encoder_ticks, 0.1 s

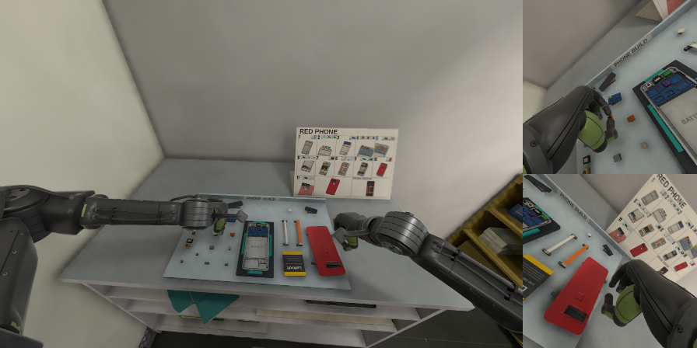R joints 34 56 -40 131 40 -82 48, 425 -214 71, 1 1 -100, 99 14 1, 5, tips 17 33 106, 18 61 108, 6 44 75, -10 40 66, -21 39 60. L joints 88 48 -108 121 40 -70 89, 465 164 44, 0 1 -100, -100 -3 0, 0, tips 17 -35 106, 19 -57 108, 6 -44 68, -10 -41 61, -21 -40 55. Torso joints 376. Base. Camera 109 6 558, 79 6 -61, 7 -100 0
2437,2688,1591,3538,2503,1118,2596,5,17,33,106,18,61,108,6,44,75,-10,40,66,-21,39,60,3053,2592,823,3427,2504,1251,3060,0,17,-35,106,19,-57,108,6,-44,68,-10,-41,61,-21,-40,55,376,0,0,2048

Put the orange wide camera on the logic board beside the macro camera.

2435,2689,1591,3538,2502,1120,2596,5,18,33,106,18,62,108,6,44,74,-10,40,66,-22,39,59,3047,2483,833,3390,2514,1206,3113,0,18,-36,106,19,-56,107,6,-44,68,-10,-41,61,-21,-40,55,377,0,0,2048
